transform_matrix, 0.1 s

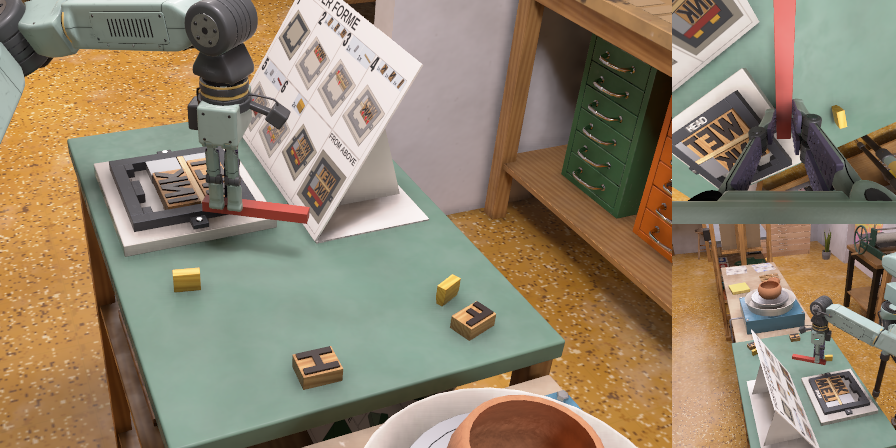R 614 28 96, 1 0 -100, -60 -80 0, 19. Base. Camera 253 -916 713, 41 73 -55, 88 -47 4
matrix: 0.800 -0.600 0.007 0.614 -0.600 -0.800 -0.004 0.028 0.008 0.000 -1.000 0.096; gripper: 0.019
base: 0.000 0.000 0.000

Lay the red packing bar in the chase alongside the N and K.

matrix: 0.617 -0.787 -0.002 0.597 -0.787 -0.617 -0.001 0.079 0.000 0.002 -1.000 0.096; gripper: 0.009
